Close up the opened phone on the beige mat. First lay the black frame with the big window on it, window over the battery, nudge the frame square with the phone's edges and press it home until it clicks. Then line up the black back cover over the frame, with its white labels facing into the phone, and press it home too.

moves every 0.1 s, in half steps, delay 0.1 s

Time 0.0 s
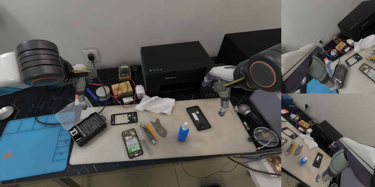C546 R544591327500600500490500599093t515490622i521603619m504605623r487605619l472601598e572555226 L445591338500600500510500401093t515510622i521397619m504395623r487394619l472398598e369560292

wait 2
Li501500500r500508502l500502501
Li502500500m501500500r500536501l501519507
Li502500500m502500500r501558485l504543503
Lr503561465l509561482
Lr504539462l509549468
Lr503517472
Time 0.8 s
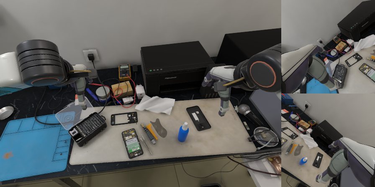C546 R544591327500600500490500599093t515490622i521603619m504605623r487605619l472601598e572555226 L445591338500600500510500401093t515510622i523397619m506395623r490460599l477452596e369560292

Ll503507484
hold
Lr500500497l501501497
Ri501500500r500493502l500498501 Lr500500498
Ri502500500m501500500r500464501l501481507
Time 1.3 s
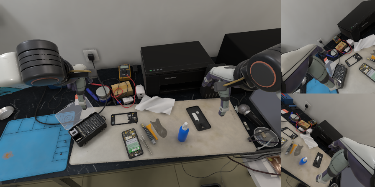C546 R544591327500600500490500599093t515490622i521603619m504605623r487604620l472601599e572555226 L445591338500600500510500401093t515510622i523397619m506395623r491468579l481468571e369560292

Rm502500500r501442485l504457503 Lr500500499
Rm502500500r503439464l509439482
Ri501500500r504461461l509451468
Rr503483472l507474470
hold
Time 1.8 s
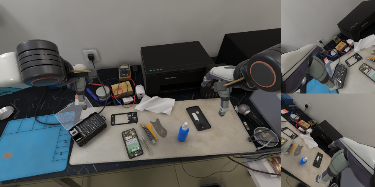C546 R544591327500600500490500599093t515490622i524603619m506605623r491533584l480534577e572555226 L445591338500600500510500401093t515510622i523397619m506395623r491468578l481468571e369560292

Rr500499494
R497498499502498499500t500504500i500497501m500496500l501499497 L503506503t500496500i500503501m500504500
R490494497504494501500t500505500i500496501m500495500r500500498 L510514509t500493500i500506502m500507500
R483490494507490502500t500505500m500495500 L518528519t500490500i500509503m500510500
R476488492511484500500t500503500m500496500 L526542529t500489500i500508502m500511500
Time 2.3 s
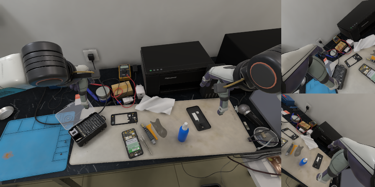C546 R542590327500600503486497599090t515495622i524600620m506601623r491532578l481532571e573556225 L447595340500600500510500401086t515503622i523402621m506402623r491468578l481468571e371562293

R469484490515480499500t500502500 L533558537t500489500i500509502m500511500
R462480488517476500500i500498501 L540570545t500490500i500509501m500510500
R457478488518472502500 L544574550t500497500i500508501m500505500
R457478488518472502500 L546576549t500499500m500504500e552536515
R457478488520472501500 L545578547
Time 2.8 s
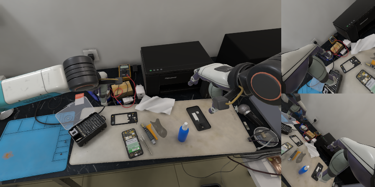C546 R532585325497598518464482591086t515497622i524598621m506598623r491532578l481532571e574561221 L458614352500600499510499401063t515492622i523415623m506414623r491468578l481468571e383572298

R457478486520472501500 L542578546t500498500
R457478486518472502500 L536582540502502499500t500501500
R457478488518470502500 L527586533t500489499i500506500m500506499r500501497l501500498
R457478488520470501500 L518592521t500499500i501500500m501500500r500500499l501500500e526548501
R457478488520472501500 L510596511t500493500i500502500m500502500l501500500e515562499
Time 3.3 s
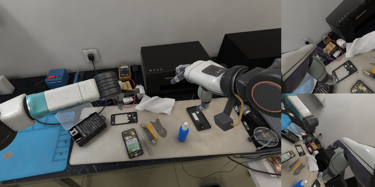C546 R520579322489593534441466573086t515497622i524597621m506598623r491532578l481532571e576567219 L467637362499600499510499400053t515486622i523418623m506419623r491469577l482468570e395585300

R459478487520472501500 L504594505t500503500i500497500m500497500r500500501e509574497
R458480490518472502500 L501592502m500498500e506564493
R462480490516476503500 L500576500e504552492
R469484490514478503500 L499562498e504550492
R476488492511482502500 L499542498e504540492
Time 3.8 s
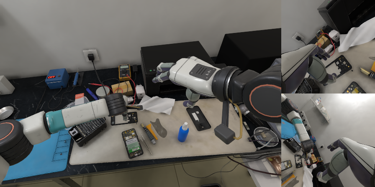C546 R509574319478586545427455551086t515497622i524597621m506598623r491532578l481532571e577572222 L467659363500600500510500400058t515489622i523415623m506416623r492469578l482468570e397601298

R483492495509490501500 L499524498
R490494495504494501500 L500510500
R495496498
R498498501 L500500500
hold
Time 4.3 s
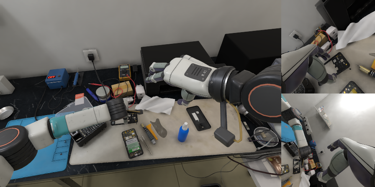C546 R506573319475585547424452545086t515497622i524597621m506598623r491532578l481532571e577573223 L467663363500600500510500400058t515489622i523415623m506416623r492469578l482468570e397604298

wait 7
L499500498
L499502498
L499504498
L500504500
L500504500
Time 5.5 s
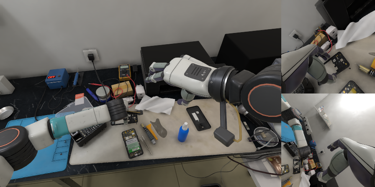C546 R506573319475585547424452545086t515497622i524597621m506598623r491532578l481532571e577573223 L467664363500600500510500400058t515489622i523415623m506416623r492469578l482468570e397605298

hold
L500502500
L500504500
L499504498
L499504498
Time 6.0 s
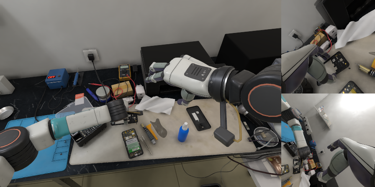C546 R506573319475585547424452545086t515497622i524597621m506598623r491532578l481532571e577573223 L467665363500600500510500400058t515489622i523415623m506416623r492469578l482468570e397606297

L499504498
L500504500
L500504500
hold
hold
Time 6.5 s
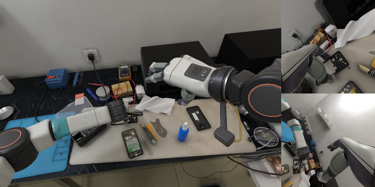C546 R506573319475585547424452545086t515497622i524597621m506598623r491532578l481532571e577573223 L467666363500600500510500400059t515489622i523415623m506416623r492469578l482468570e398606297

hold
L499500498t500499500m500502500
Lt500496500i500499500m500505500
hold
Lt500496500i500499500m500505500
Li500499500m500505500
Lm500505500
Lt500498500i500499500m500501500
Lt500497500i500499500
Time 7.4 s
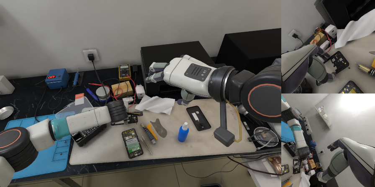C546 R506573319475585547424452545086t515497622i524597621m506598623r491532578l481532571e577573223 L467666363500600500510500400054t515485622i524412623m506419623r492469578l482468570e397606297

Li500499500
Li500499500
Li500498500
Li500498500
Li500498500m500501500
hold
Li500501500m500503499r500500499
Lt500492499i500505501m500506499r500501496l501500497
Lt501486498i500507501m500508499l502501496
Lr500501496
Lr500501496l502501496
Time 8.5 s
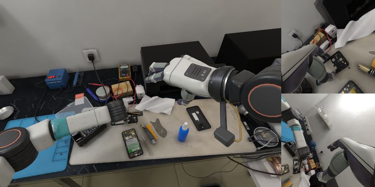C546 R506572319475585547424452545086t515497622i524597621m506598623r491532578l481532571e577573223 L467666363500600500510500400051t515483622i524415623m506419623r492470575l483469567e397606297

L500502500r500501496l501501496
Lt501488497r500501496l501501496
Lr500501496l501501496
Lr500501496l501500497
Lr500501496
Lr500501496l500499498
hold
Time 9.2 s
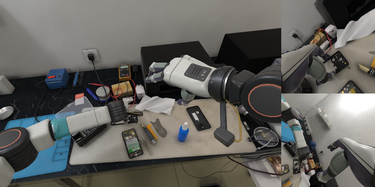C546 R506572319475585547424452545086t515497622i524597621m506598623r491532578l481532571e577573223 L467666363500600500510500400050t515483622i524416624m506419623r492472567l483470558e397606297

Lr500500496l500499498
hold
hold
L500500500
Lr500499498
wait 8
L500496500t500490498m500508498r499500500l500500502
L500494500t500497500m500504499r499500504l500500506
L500490500t500504500i500499499m500499499r499499510l500499510
L500490500t500507500m500497500r500499507l500499511
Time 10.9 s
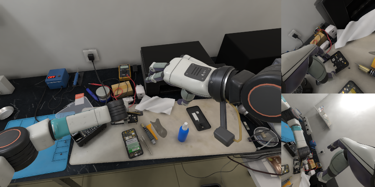C546 R506573319475585547424452545086t515497622i524597621m506598623r491532578l481532571e577573223 L467665363500600500510500400050t515483622i524417624m506419623r492471567l483469560e397605297

L500492500t500508500m500496500r500499504
Lt500505500i500499500r500499503l500499506
Lm500499500r499499503l500499502
L499498498r499499503l500499502
hold
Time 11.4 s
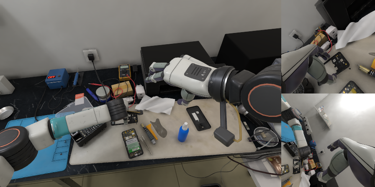C546 R506573319475585547424452545086t515497622i524597621m506598623r491532578l481532571e577573223 L467664363500600500510500400060t515490622i524415623m506415623r491469577l482468569e397605297

L500498500
Lt500499500
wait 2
L500502500l501500501
L501504502
L501506502499500498500
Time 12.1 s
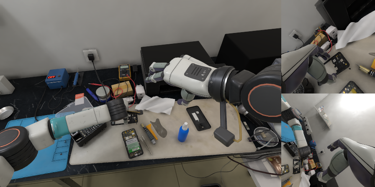C546 R506573319475585547424452545086t515497622i524597621m506598623r491532578l481532571e577573223 L467664363500600500510500400059t515489622i524415623m506415623r491469579l482468570e398605297

L500504500
L497504499
L499504498
L500506500
L500506500
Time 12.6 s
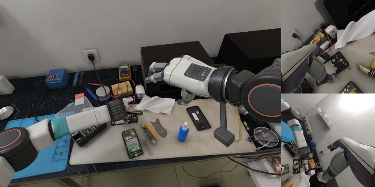C546 R506573319475585547424452545086t515497622i524597621m506598623r491532578l481532571e577573223 L467666363501600500510500400059t515489622i524415623m506415623r491468579l482468570e398606297

hold
L499504498
Lt500501500
hold
L500502500i500501500
Lt500499500m500501500
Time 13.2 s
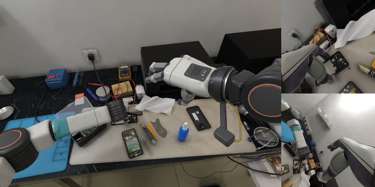C546 R506573319475585547424452545086t515497622i524597621m506598623r491532578l481532571e577573223 L467666363501600500510500400060t515490622i524415623m506415623r491468579l482468570e398607297

Lt500493500i500503500m500504500r500501498l501500499
L499498498t500492500i500504500r501501496l501501497
L499496498m500504500l501501496
Lt500494499i500504500m500504499r500501496
L500500500t500494499i500504500m500504499r500501496l501500497
Lt501493499r500501496l501500497
